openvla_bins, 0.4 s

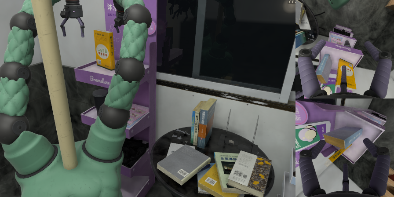R -111 -374 1324, 9 50 86, 39 78 -49, 100. L -358 -316 1181, 0 91 42, -96 11 -24, 102. Camera 875, 0 -91 -42

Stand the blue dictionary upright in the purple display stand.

128 127 127 128 128 128 250 128 128 128 128 128 128 255
